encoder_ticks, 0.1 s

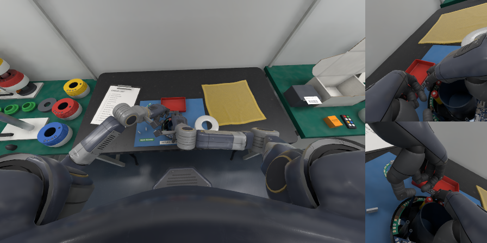R joints 30 39 -108 110 -4 -81 91, 375 32 768, 7 21 -97, 100 -1 7, 96, tips 18 -25 116, 22 122 114, 4 120 117, -13 118 115, -29 111 97. L joints 69 42 -102 113 43 -57 13, 413 77 800, -3 -18 -98, -82 56 -8, 5, tips 18 -32 106, 18 -62 107, 6 -44 74, -10 -40 66, -22 -39 60. Torso joints 528. Base. Head -3 62. Camera 94 -3 1370, 47 -2 -88, -5 -100 0
2391,2488,822,3295,2004,1123,3089,96,18,-25,116,22,122,114,4,120,117,-13,118,115,-29,111,97,2833,2526,893,3331,2534,1402,2195,5,18,-32,106,18,-62,107,6,-44,74,-10,-40,66,-22,-39,60,528,0,0,2048,2016,2752

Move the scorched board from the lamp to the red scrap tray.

2390,2485,815,3279,2000,1132,3094,96,18,11,126,20,97,123,4,107,120,-13,113,117,-29,111,98,2844,2514,870,3316,2521,1420,2187,6,18,-32,106,18,-62,107,6,-43,73,-10,-40,66,-21,-39,60,527,0,0,2048,2016,2751
